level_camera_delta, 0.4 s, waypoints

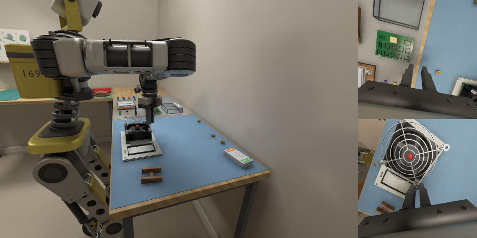R -120 284 698, 0 100 0, 42 0 91, 12. L -179 247 1073, 14 99 5, 34 0 -94, 22. Base. Camera 399, 2 36 93, 100 -5 0

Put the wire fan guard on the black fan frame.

R500503499500499501488 L500500500 B500500500
